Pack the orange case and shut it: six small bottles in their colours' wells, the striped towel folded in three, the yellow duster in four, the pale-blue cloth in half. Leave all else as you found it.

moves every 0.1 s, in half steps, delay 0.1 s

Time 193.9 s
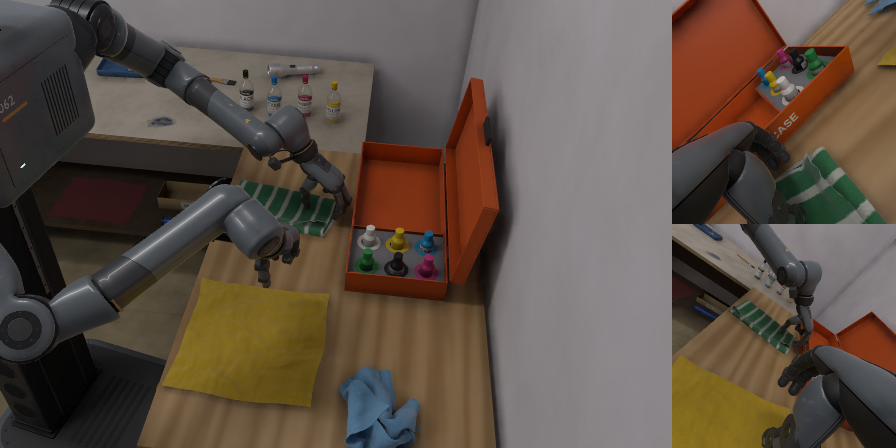C543 R482726457500600500532500595052t517512623i527581624m506581625r487540566e399691393 L504752532493600502404493527054t517489623i527418625m506418625r487459567e409693588

hold
hold
L500504500
L500506500
L498508501
L498510501
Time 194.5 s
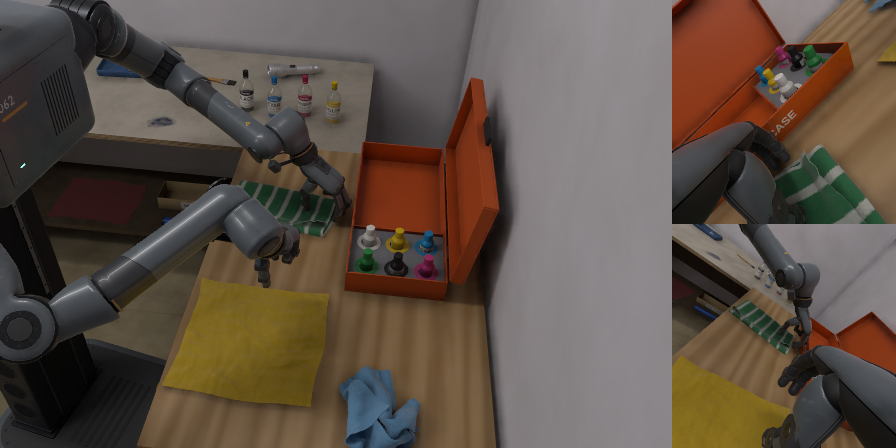C543 R482726457500600500532500595052t517512623i527581624m506581625r487540566e399691393 L504754532493600502404493527054t517489623i527418625m506418625r487459567e409694587

L500512500
L500508500
hold
hold
L500504500i500499500
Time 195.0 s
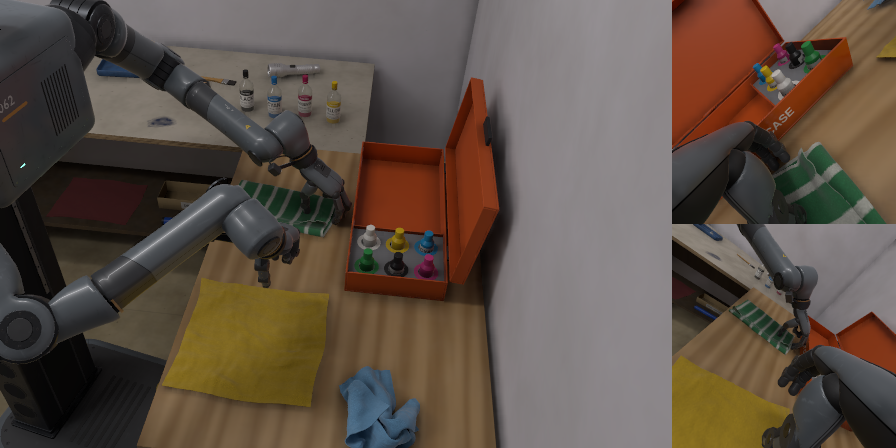C543 R482726457500600500532500595052t517512623i527581624m506581625r487540566e399691393 L504756532494600502404493527054t517489623i527418625m506418625r487459567e408694587

L500506500
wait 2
L497506502t500497500i500503500m500503500
L494506501t500495500i500505500m500505500
L492506502t500495500
L490506503t500496500m500505500
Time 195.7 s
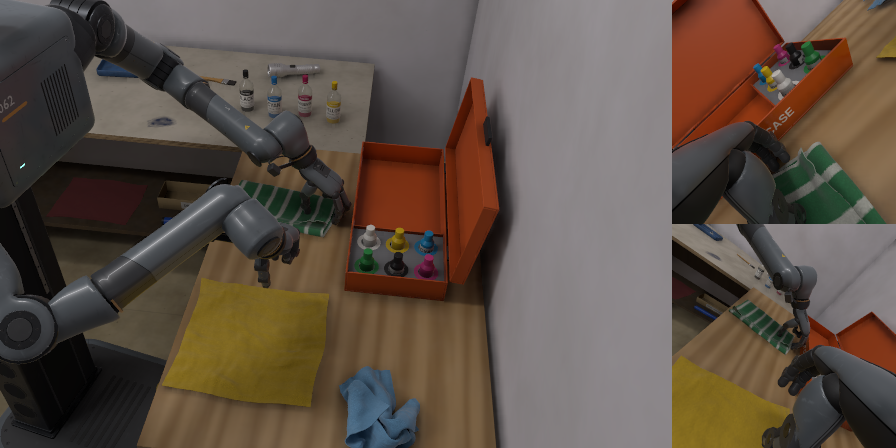C543 R482726457500600500532500595052t517512623i527581624m506581625r487540566e399691393 L504756532494600502404494527050t517486623i527419624m506420624r487459567e408694587

L489506504t500496500i500505500m500505500
L489506504m500505500
L489506504t500496500i500505500m500505500
L489506504i500505500m500505500
L489506504t500496500m500505500
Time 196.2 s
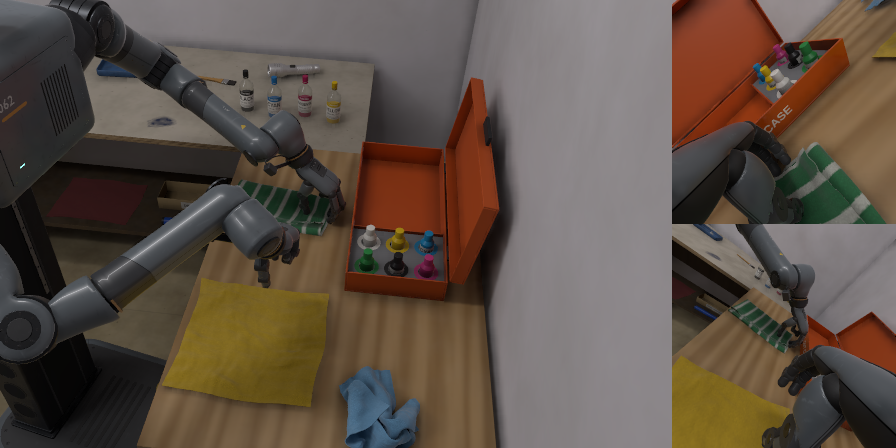C543 R481726457500600500532500595052t517512623i527581624m506581625r487540566e399691393 L502756533494600502404494527039t517481623i526423625m506428625r487459567e406694588

L491506505t500496500i500505500m500505500
L491506505t500496500m500505500
L491506505t500496500i500505500m500505500
L490506503t500496500i500505500m500505500
L489506504t500496500i500505500m500505500
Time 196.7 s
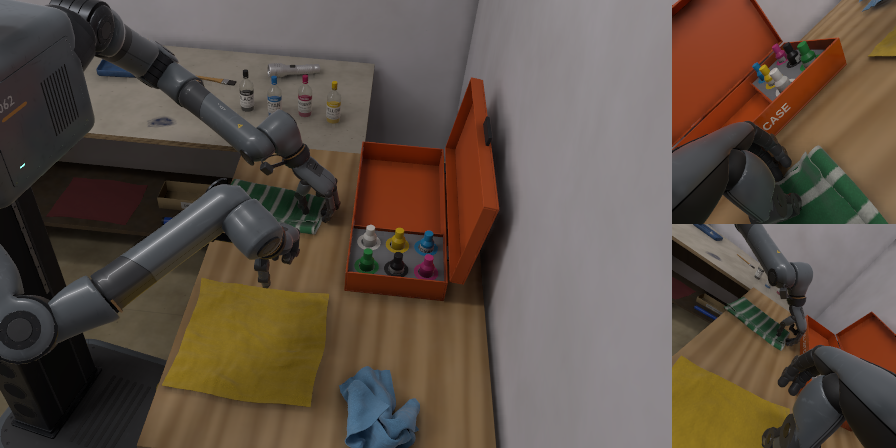C543 R481726457500600500532500595052t517512623i527581624m506581625r487540566e399691393 L500756533494600502404494527028t517475624i526427625m506435625r487459567e404694588

L489506504t500496500i500505500m500505500
L490506503t500496500i499505500m500505500
Lt500496500i499506500m500506500
Lt500496500i499506500m500506500
L497506502t500496500i499506500m500506500
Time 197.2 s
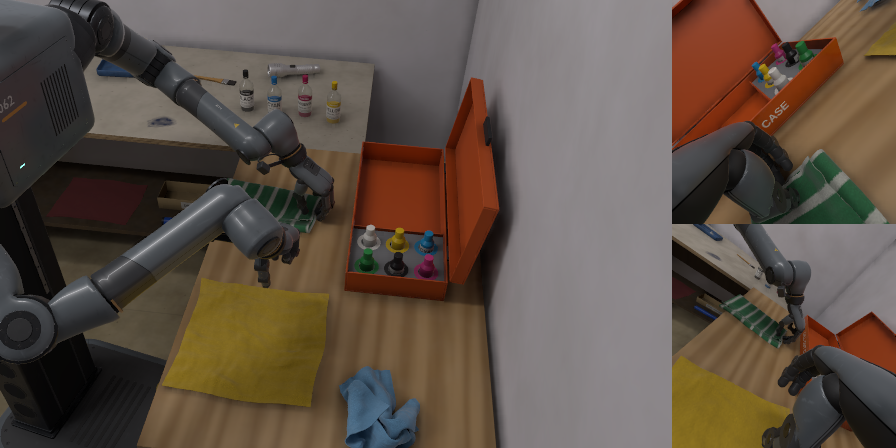C543 R481726457500600500532500595052t517512623i527581624m506581625r487540566e399691393 L498756534494600502404494527016t517470624i525432625m506443625r487459567e403694589

Lt500496500i499507500m500506500
Lt500495500i499507499m500506499
Lt500495500i499508499m500505499
Lt500495500i499507500
Lt500493500
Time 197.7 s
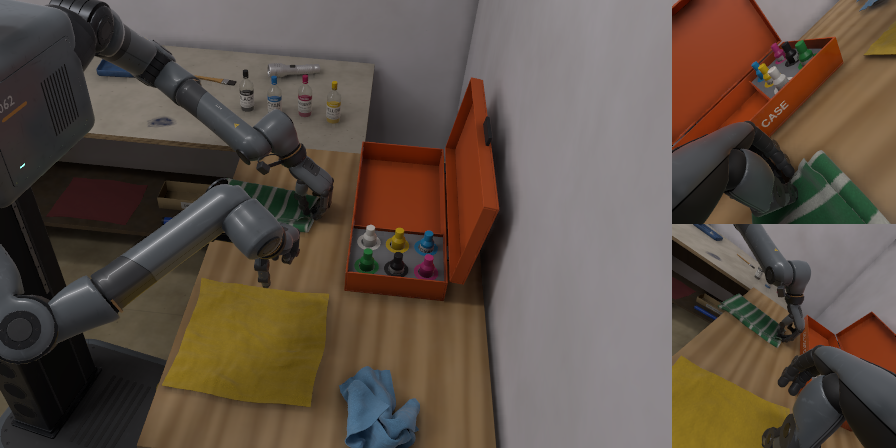C543 R481726457500600500532500595052t517512623i527581624m506581625r487540566e399691393 L498756534494600502404494527003t517465624i525442625m506449626r487459567e403693589

Lt500493499i499506500m500503499
Lt500497499i499507499
Lt500493498i500504499m500504498
Lt501483495i499507497m500509495r500500498
L498502501t502474490i499510495m500513492r500500497
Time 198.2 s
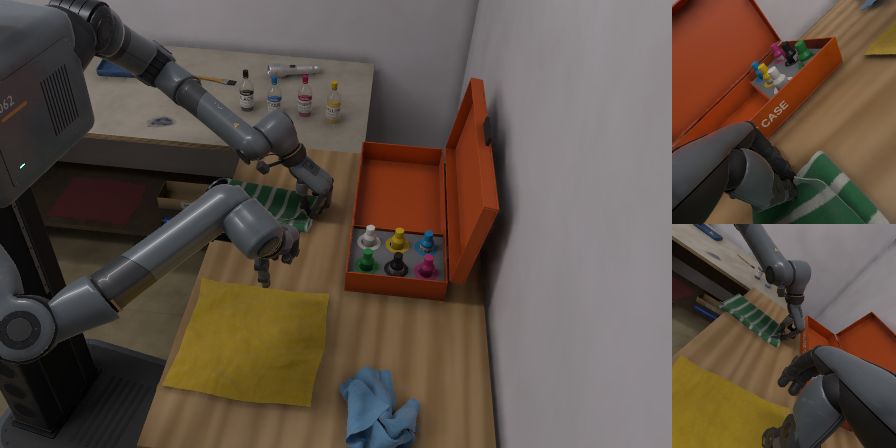C543 R481726457500600500532500595052t517512623i527581624m506581625r487540566e399691393 L498756534494600502404493527000t517463625i524449625m506449626r487459567e403693589

L498498501t503469487i499510495m500516491
L498490501499498498500i499510495r500500497
L498482501498500497500r500500497
L497478499498500497500t505472488
L497478499498500497500i499513494r500500497
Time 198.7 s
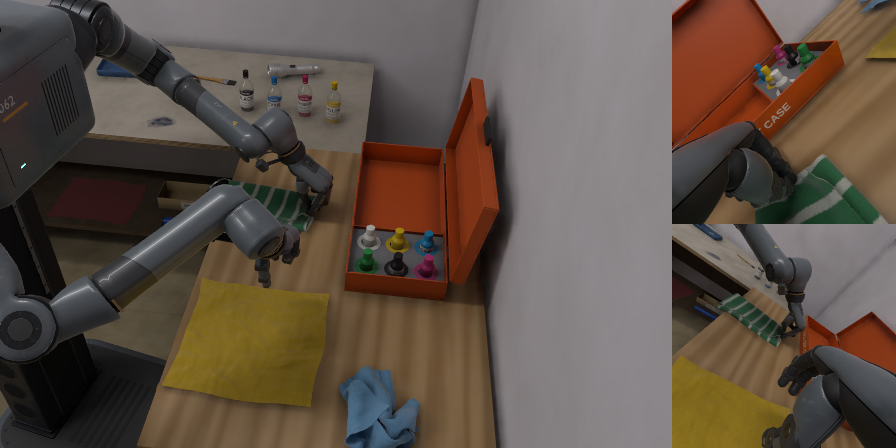C543 R482726457500600500532500595052t517512623i527581624m506581625r487540566e399691393 L498754534495600501404495527000t516458624i524450625m506454624r487459562e402693590

L500476500500500496500
L500476500500500496500r500499497
L498476501
L498478501498500497500r500499498
L497480499t501501500i500499500m500495501r500499499
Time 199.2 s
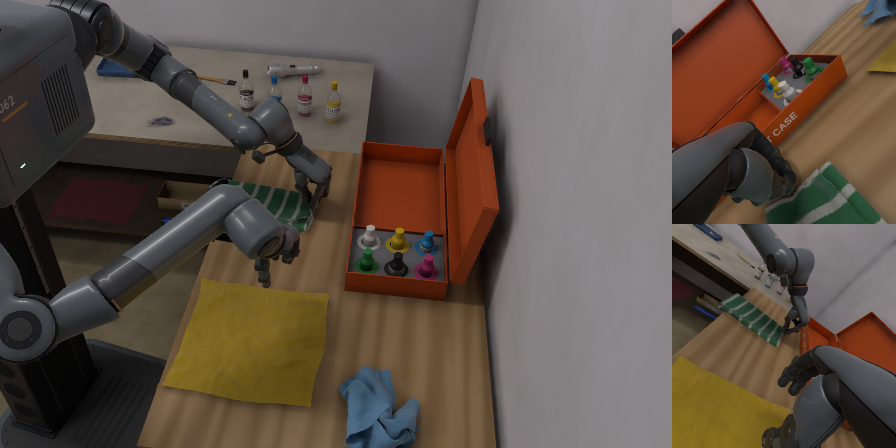C543 R482726457500600500532500595052t517512623i527581624m506581625r487540566e399691393 L497748534498600501404498527000t516457624i524449625m506454624r487459558e401691592

L497484499499500498500r500500503
L500490500r500501506
Lt501494498i500504499m500500499
Lt501493498m500502499r500500499
Lt500496499i500503499m500500499r500500498
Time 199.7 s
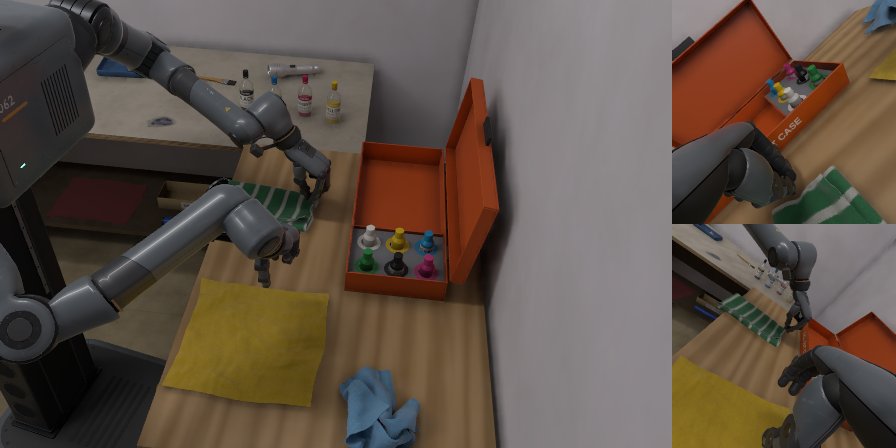C543 R482726457500600500532500595052t517512623i527581624m506581625r487540566e399691393 L497744534500600500404500527000t517458624i524447625m506450624r487459563e400690593

L498500501t500498499i500502499m500499500r500500499
Lr500501503
Lt501497499
Lm500501500
hold
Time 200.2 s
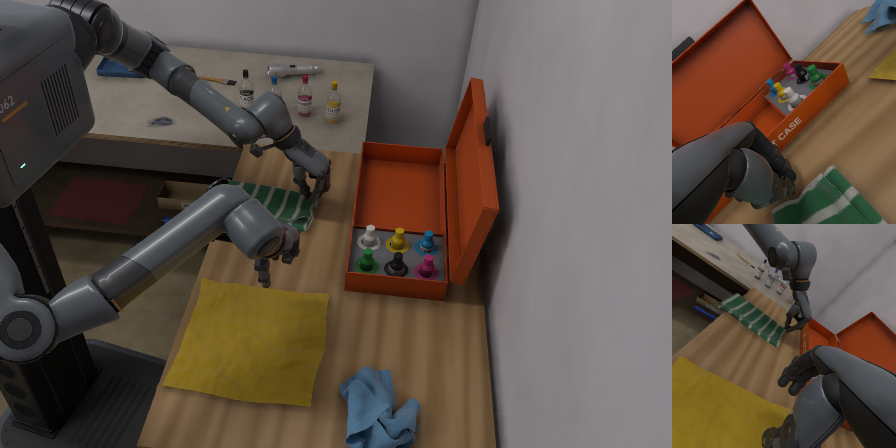C543 R482726457500600500532500595052t517512623i527581624m506581625r487540566e399691393 L497744534500600500404500527000t516458624i524447625m506450624r487460563e400690593

Lt500497499
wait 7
Li500502499
hold
hold
hold
Lr500500499
hold
hold
hold
hold
hold
hold
R500496500 L500496500
R500484500e500484500 L500484500e502480503
R500468500e500466500 L500468500e501464502
R500454500e500456500 L500454500e501454502
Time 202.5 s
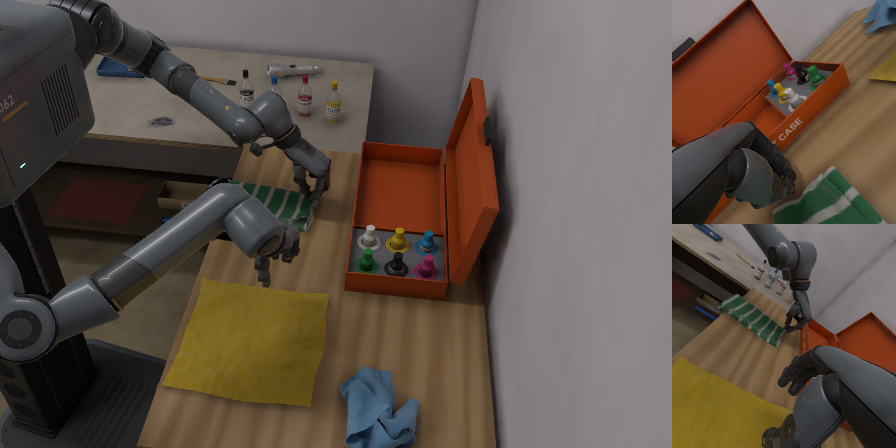C543 R482724457500600500532500595052t517512623i527581624m506581625r487540566e399690393 L497743534500600500404500527000t516458624i524447625m506450624r487460563e400689593

R497448499e502454499 L500448500e501454502
R500450500e502456499 L500450500e501456502
R500456500e502458499 L500456500e498458501
R500464500e498460501 L500464500i500502500e497460499
R500476500e497466502 L500476500e498466497
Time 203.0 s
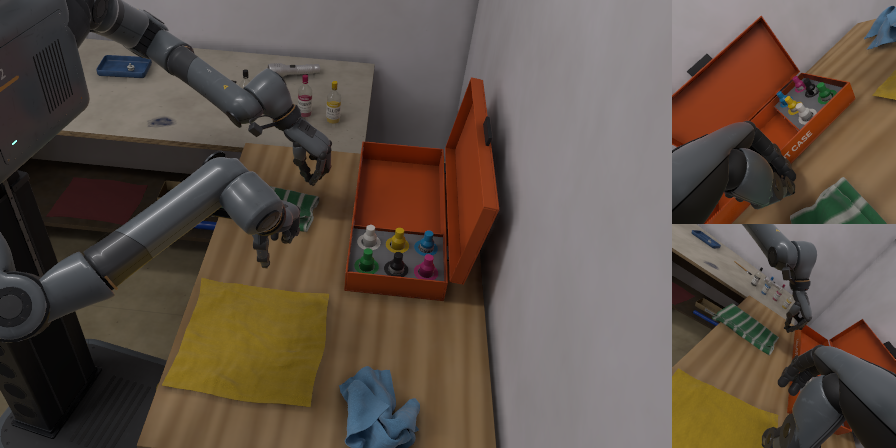C543 R482711457500600500532500595052t517512623i527581624m506581625r487540566e399678393 L497730534500600500404500527000t516458624i524447625m506450624r487460563e400676594

Lt500498499
Li500501499
R500500500 Lt500498499i500501499r500500501
Lt500497499i500501499
Lr500499500
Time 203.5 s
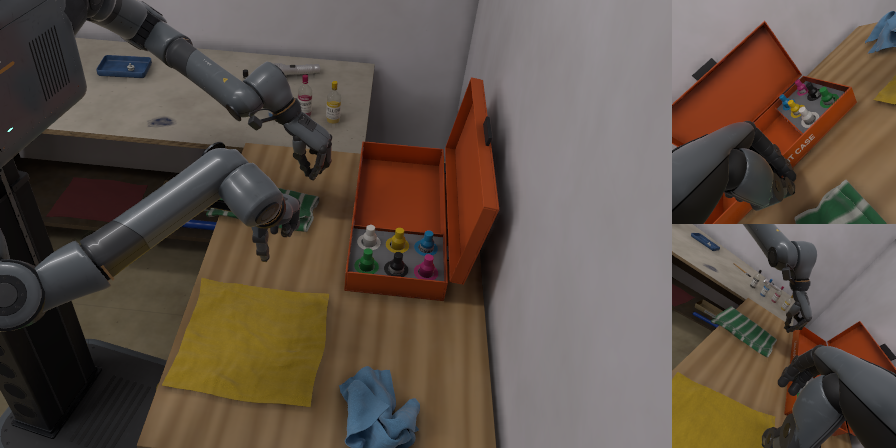C543 R482708457500600500532500595052t517512623i527581624m506581625r487540566e399673393 L497727534500600500404500527000t516458623i524447625m506450624r487460563e400672593

L492500502500500496500t500498499i500501500m500499500
L478504506499500489500t499509501i501490502m500489502r500500501
L458510510496500484500t499524501i502474502m500478502r500501503
L437514515492500474500t500528500i502475500m500476500r500501504
L423518518491498468500t501522499i502484499m500482499
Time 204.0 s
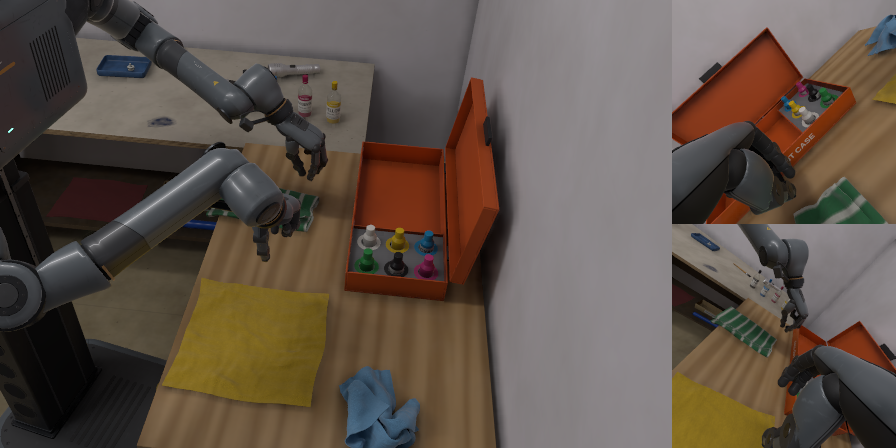C543 R482708457500600500532500595052t517512623i527581624m506581625r487540566e399673393 L493728535506600498404507527012t516467624i525437627m506440626r487460564e392673594

L417518520492498465500i501492498m500488499r500500501
L418520521492498465500t500504500
L421522519493500467500t500501500i500498499
R501500497 L425524517492500470500
L429524517493500472500t500499500
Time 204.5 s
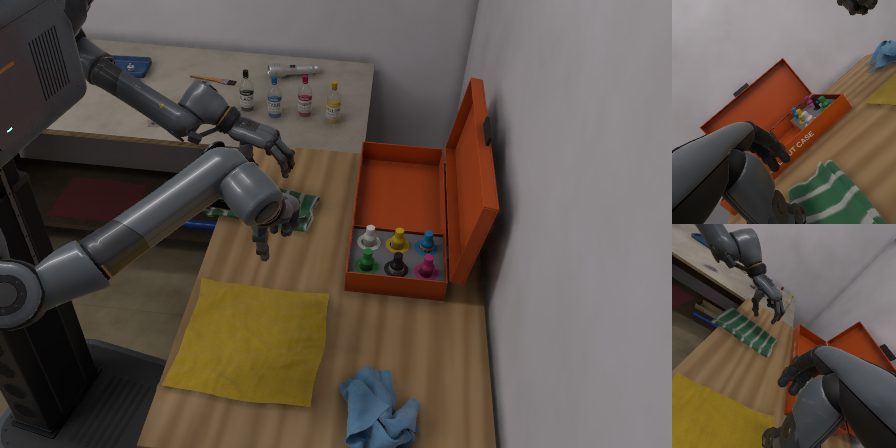C543 R481708457500600500532500595052t517512623i527581624m506581625r487540566e399673393 L473732541536593491410538524053t516488623i527418625m506419625r487460567e353676580

L431524516494500473500
L434526517492500474500
L435526519492500474500
L435526519492500474500
L438526517493500476500
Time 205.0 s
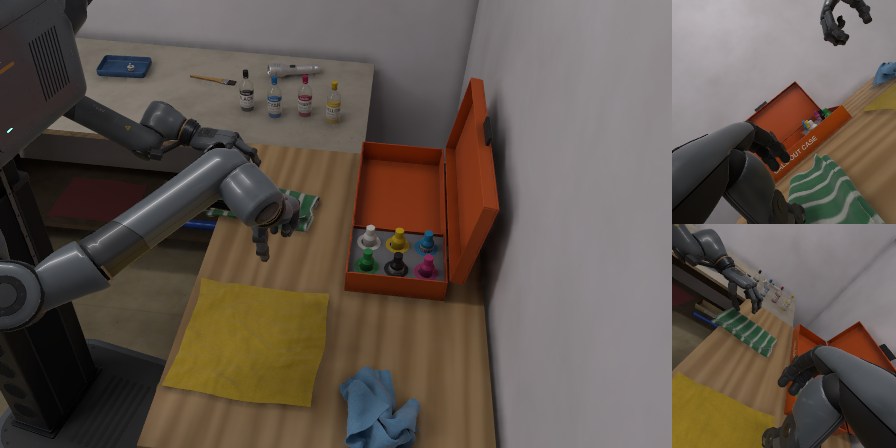C543 R481708457500600500532500595052t517512623i527581624m506581625r487540566e399673393 L456738545558580485423560521052t517487623i527419625m506419625r487460567e333674556

R501500502 L444528515495500480500
L448528514496500484500
L456526511497500490500
L463526507499500494500
L465526506497500495500
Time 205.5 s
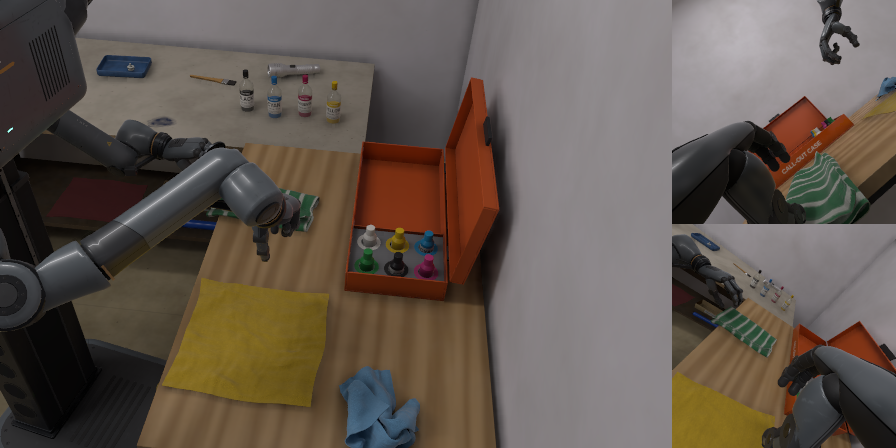C543 R482708457500600500532500595052t517512623i527581624m506581625r487540566e399673393 L442745549571568482434573518052t517487623i527419625m506419625r487460567e330673548

L466526505497500495500
L466528505500500496500
L475528505500500496500
L494522501
L508516498
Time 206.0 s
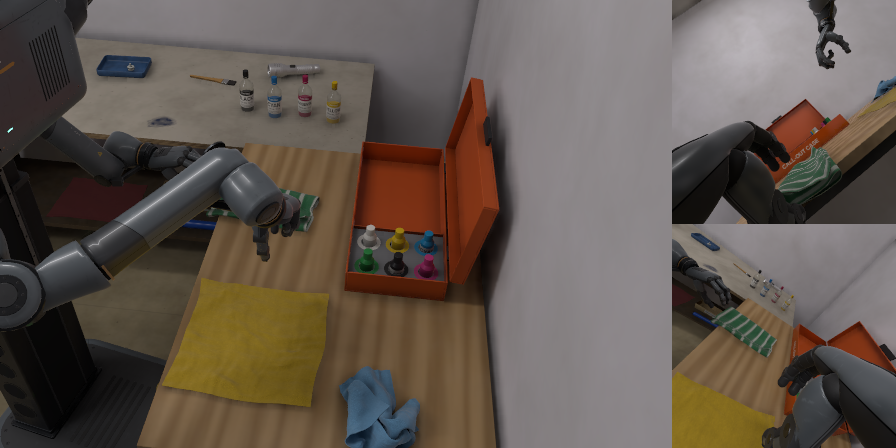C543 R482708457500600500532500595052t517512623i527581624m506581625r487540566e399673393 L433753551575564481438577517052t517487623i527419625m506419625r487460567e331674547

R500500500 L511512496e509506511
L508508498e506502515
hold
hold
hold
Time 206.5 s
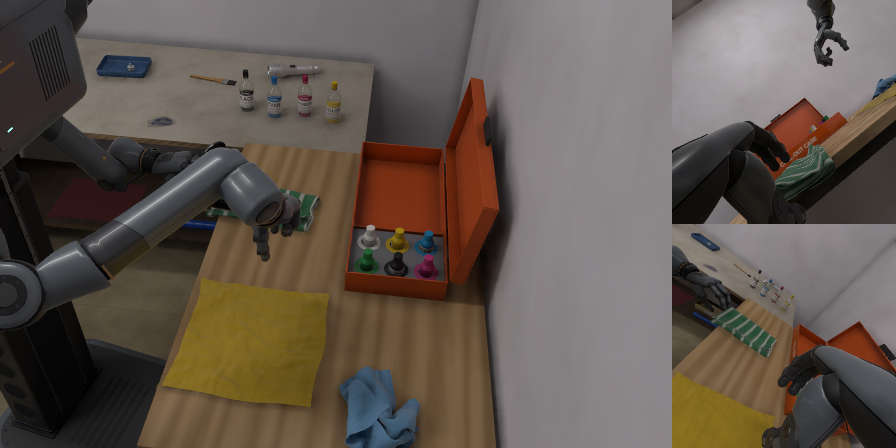C543 R482708457500600500532500595052t517512623i527581624m506581625r487540566e399673393 L435755550575564481438577516052t517487623i527419625m506419625r487460567e333676549

L503500498
L510502497e503502510
L514504497e506504515
L516504496e508504514
L516506496e509506511
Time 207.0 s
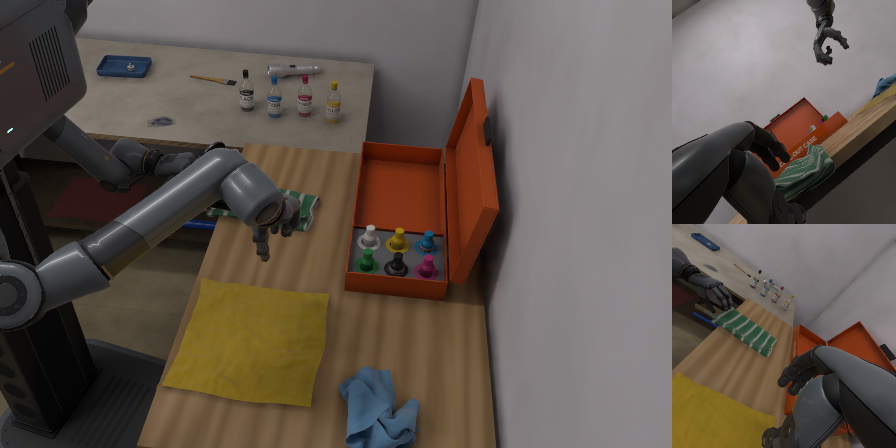C543 R482708457500600500532500595052t517512623i527581624m506581625r487540566e399673393 L437756549575564481438577516052t517487623i527419625m506419625r487460567e334677551

L518506495e510506510
L518504495e510506510
L516504496e509504511
L511504496e508504509
L510502497e505502509
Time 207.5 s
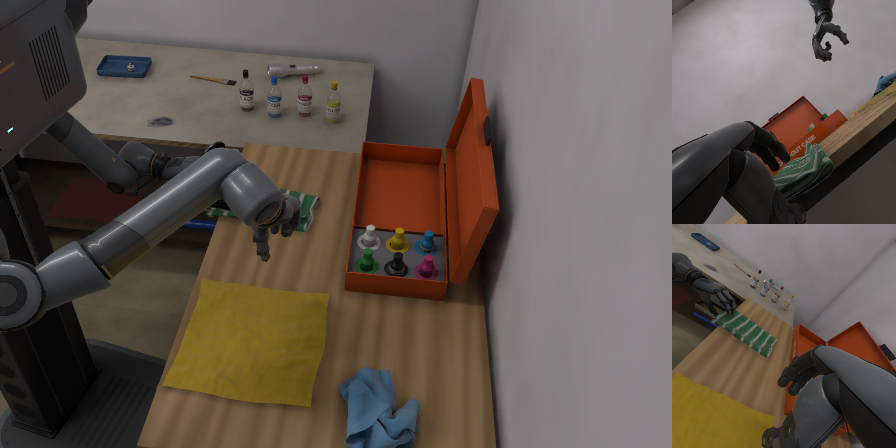C543 R482708457500600500532500595052t517512623i527581624m506581625r487540566e399673393 L441757548575564481438577516052t517487623i527419625m506419625r487460567e337678554

L506502499e504502507
hold
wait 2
Lt500495500i500505500m500505500
hold
Lt500495500i500505500m500505500
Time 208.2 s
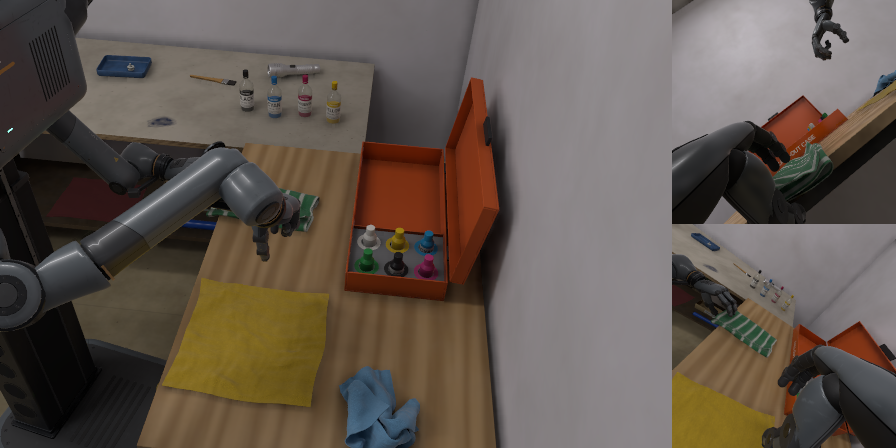C543 R482708457500600500532500595052t517512623i527581624m506581625r487540566e399673393 L442758548575564481438577516050t517487623i527419625m506420625r487460567e338679555

Lt500496500i500505500m500505500
Lt500496500i500505500m500505500
Li500505500m500505500
Lt500496500i500505500m500505500
Lt500496500i500505500m500505500
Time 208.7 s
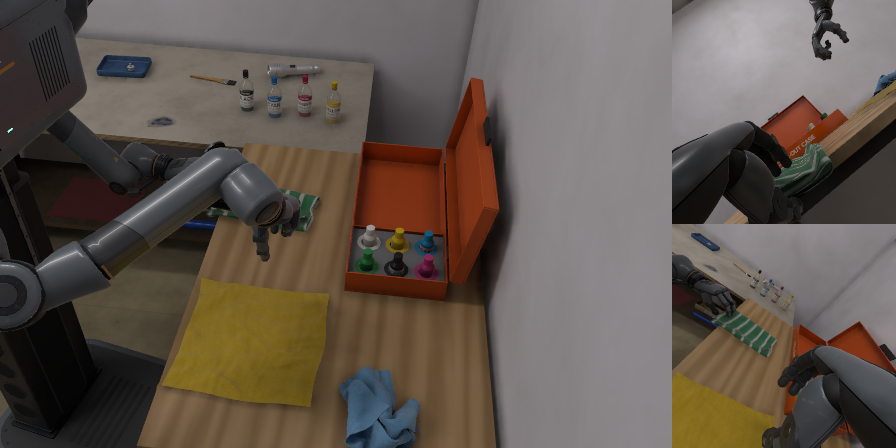C543 R482708457500600500532500595052t517512623i527581624m506581625r487540566e399673393 L442758548575564481438577516035t517480624i526428625m506428625r487460567e338679555

Lt500496500i500505500m500505500
Lt500496500i500505500m500505500
Lt500496500i500505500m500505500
Lt500496500i500505500m500505500
Lt500496500i500505500m500505500
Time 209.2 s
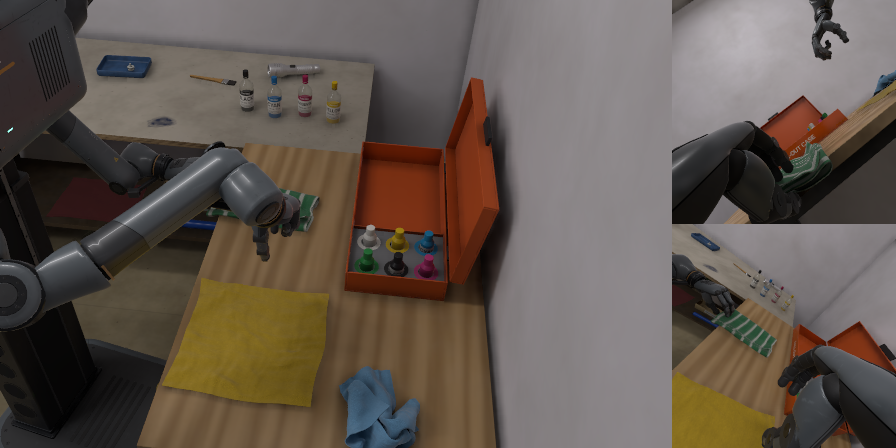C543 R482708457500600500532500595052t517512623i527581624m506581625r487540566e399673393 L442758548575564481438577516022t517474624i525436625m506436625r487460567e338679555

Lt500495500i500505500m500505500
Lt500495500i499505500m500505500
Lt500495500i499505500m500505500
Lt500495500i499506500m500506500
Lt500495500i499506500m500506500
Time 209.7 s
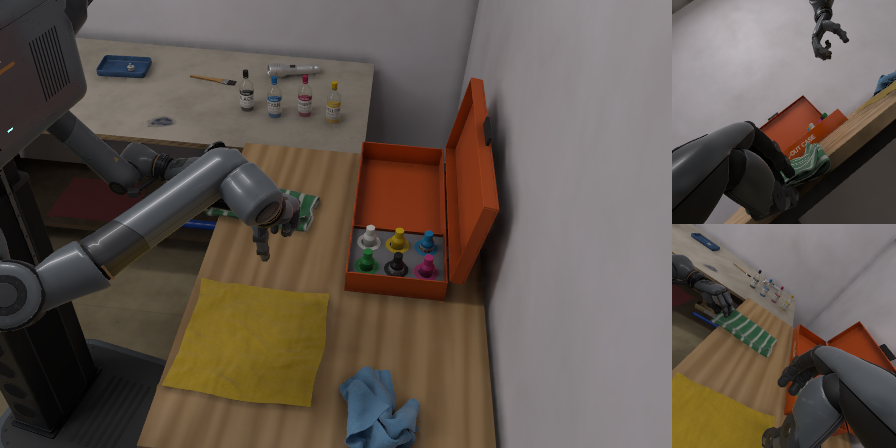C543 R482708457500600500532500595052t517512623i527581624m506581625r487540566e399673393 L442758548575564481438577516009t517468624i524442625m506443625r487460567e338679555

Lt500495500i499506500m500506500
Lt500494500i499506499m500506499
Lt500492499
Lt501490497i500506498m500505497
Lt502480493i499511496m500510495r500500498
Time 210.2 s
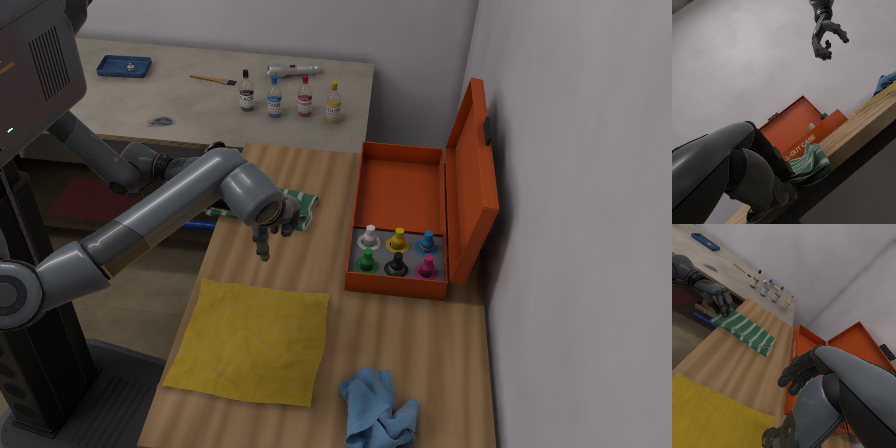C543 R482708457500600500532500595052t517512623i527581624m506581625r487540566e399673393 L442758548575564481438577516000t516466625i524449625m506449626r487460567e338679555

Lt503471488i499516493m500514492r500500497
Lt504469487i499517493m500515492r500500497
Lt504470487r500500497
Lr500500497
Lr500500497
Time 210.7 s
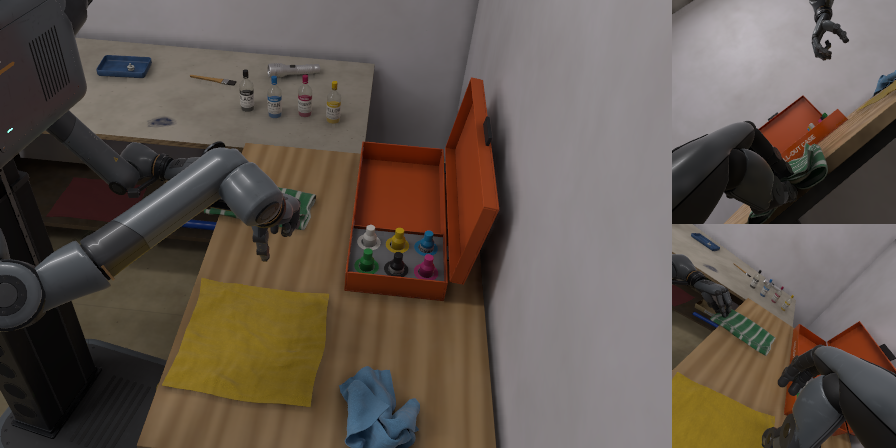C543 R482708457500600500532500595052t517512623i527581624m506581625r487540566e399673393 L442758548575564481438577516000t516465625i524450625m506452625r487460563e338679555

Lr500500497
Lr500500497
Lt504469487
Lr500499498
hold
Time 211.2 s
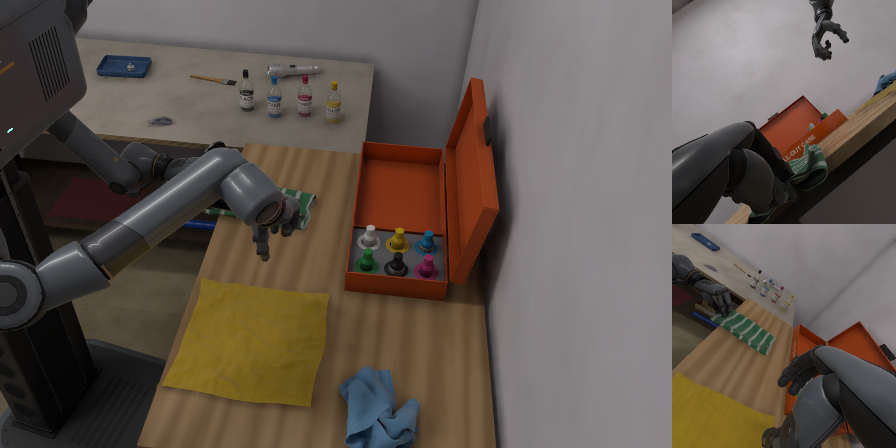C543 R482708457500600500532500595052t517512623i527581624m506581625r487540566e399673393 L442758548575564481438577516000t516465624i524450625m506452625r487460558e338679555

Lr500499499
Lr500499499
Lr500499499
Lr500499499
hold
Lr500499500
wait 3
L502494499
L504490500e496492509
L508482498e495490515
L510478497e492488514
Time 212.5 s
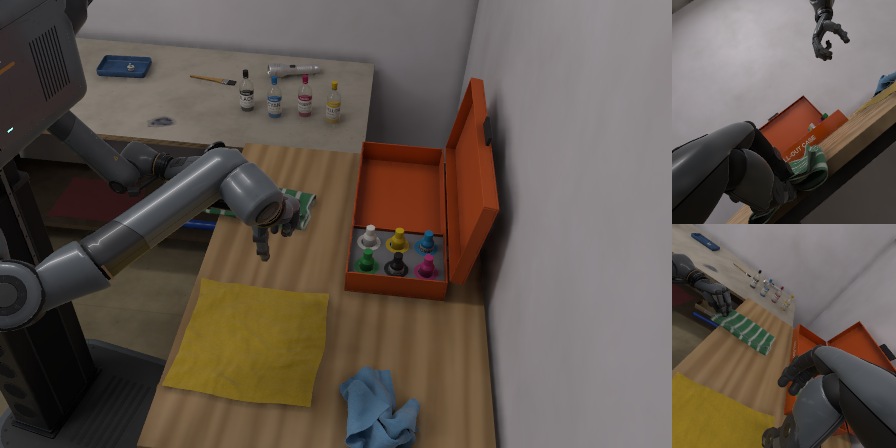C543 R482708457500600500532500595052t517512623i527581624m506581625r487540566e399673393 L443757548574564481438577516000t516465624i524450625m506452625r486457557e337678556

L511476499e494488513
L512476498e494488513
L516474496501500502500e495488515
L520472495e495490512
L522472494501500502500
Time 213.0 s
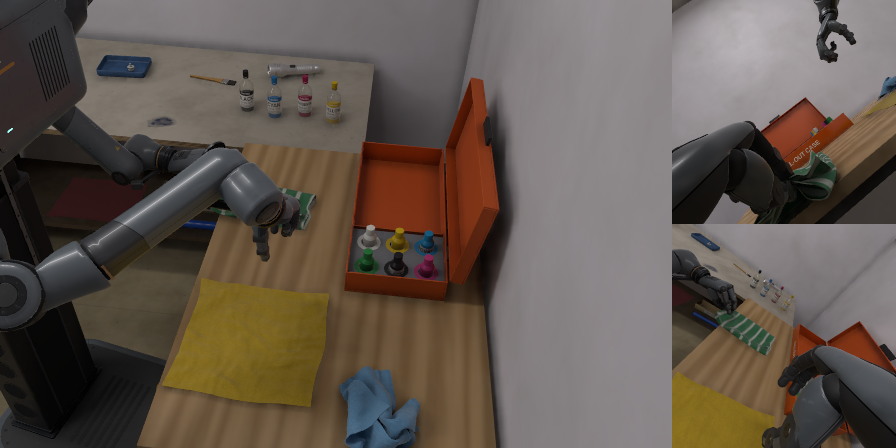C543 R482708457500600500532500595052t517512623i527581624m506581625r487540566e399673393 L445751547574564481438577516000t516464624i524450625m506452625r486457557e336675560

L522474494
L522474494499500503500
L523474496
L519478496501500502500
L512484498
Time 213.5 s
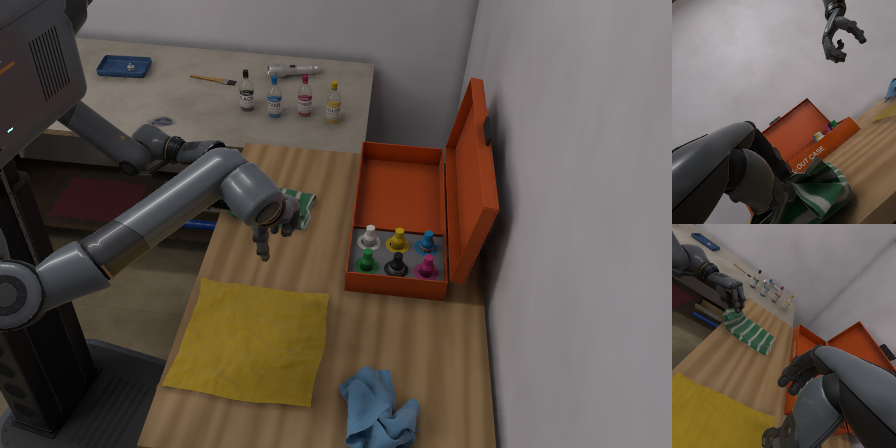C543 R482708457500600500532500595052t517512623i527581624m506581625r487540566e399673393 L452743545573566481436575517000t516464624i524451625m506452625r486457557e335674561

L506492499
hold
hold
hold
L502490499501500502500
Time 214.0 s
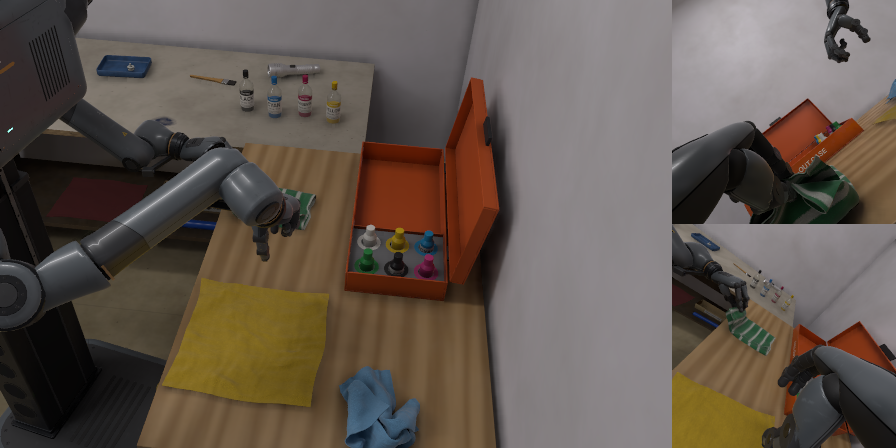C543 R482708457500600500532500595052t517512623i527581624m506581625r487540566e399673393 L454741545572566481436575517000t516464624i524451625m506452625r486457557e335674561

L503480498
L506470499
L506462499501500502500
L508456498
L508456498499500503500
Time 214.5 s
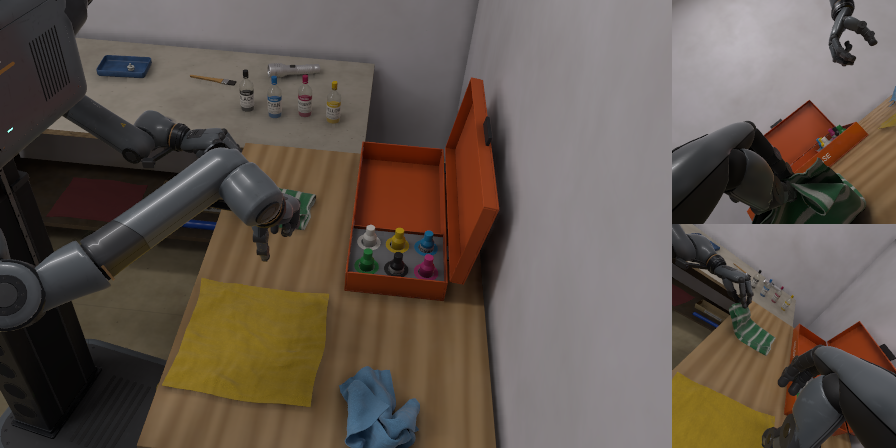C543 R482708457500600500532500595052t517512623i527581624m506581625r487540566e399673393 L455735545572567482435574517000t516464624i524451625m506452625r486457557e333671561

L509458500
L513458499501500502500
L515458498501500502500
L517458497501500502500
L521458497500500504500
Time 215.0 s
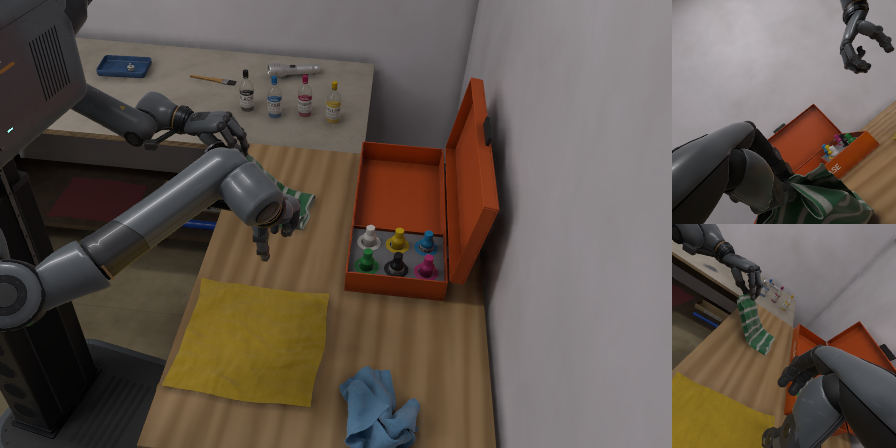C543 R482708457500600500532500595052t517512623i527581624m506581625r487540566e399673393 L458722544570569482433572518000t516465624i524451625m506452625r486457557e330668562

L526460497501500506500
L529460498502500508500
L531460498502500508500
L531462498502500508500
L533464497501500506500
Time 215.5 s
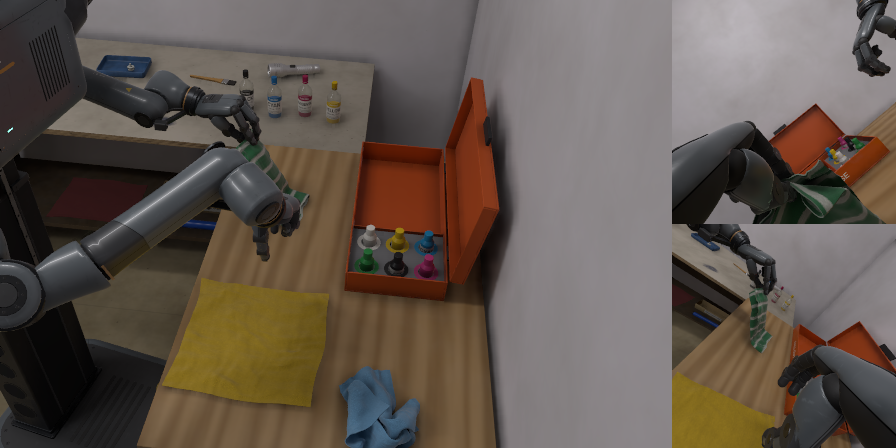C543 R482708457500600500532500595052t517512623i527581624m506581625r487540566e399673393 L465711544565574483428567519000t516465624i524451625m506452625r486457557e332668564

L534464499501500506500
L534464499502500508500
L535464501503498510500
L538464502503496510500
L541466504503496514500
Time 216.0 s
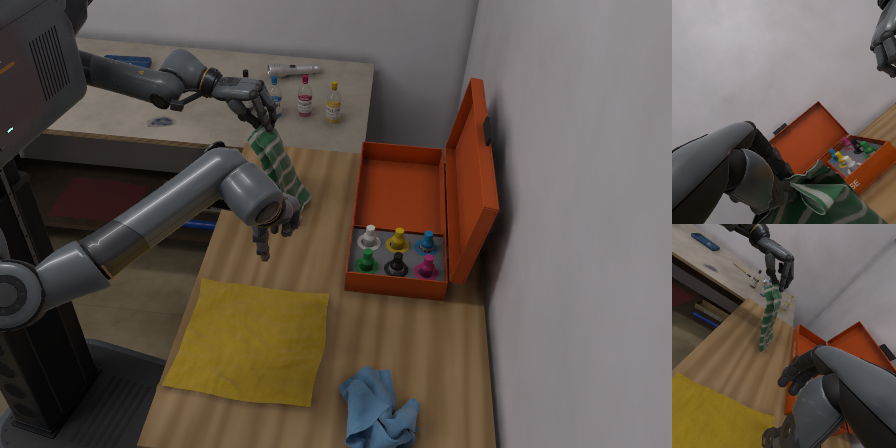C543 R482708457500600500532500595052t517512623i527581624m506581625r487540566e399673393 L473703544560579485424562520000t516465624i524451624m506452625r486457557e339673570

L544466505503496517500
R500500500 L545466507504494516500
L545468507503494514500
L543468508503494514500
L544468509504494516500
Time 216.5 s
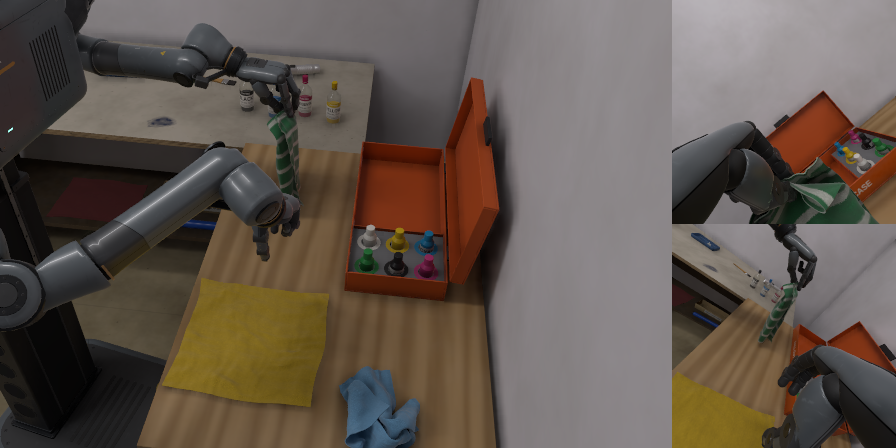C543 R482708457500600500532500595052t517512623i527581624m506581625r487540566e399673393 L485694545549587489415550518000t516464624i524451624m506452625r486457557e356679579

L544468509504494516500
L542468509503494514500
L534474508502494512500
L525480504500496509500
L513488502500498504500
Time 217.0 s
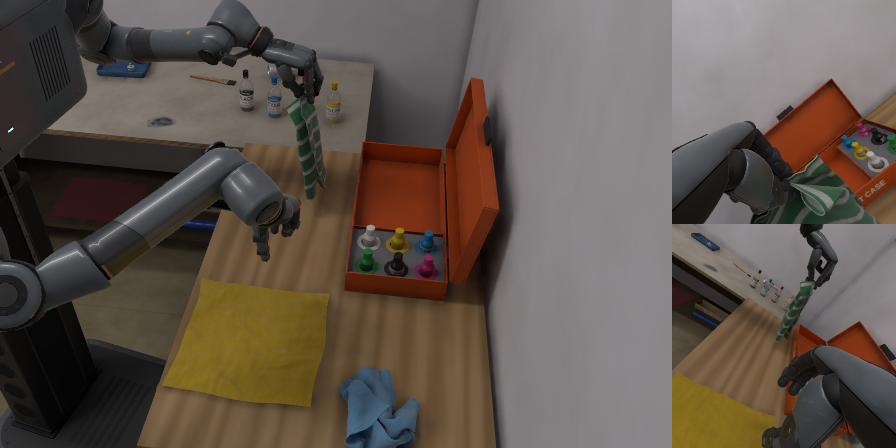C543 R482708457500600500532500595052t517512623i527581624m506581625r487540566e399673393 L496686548536593495408536514000t516464624i524451624m506452625r486457557e377679587

hold
hold
hold
hold
hold
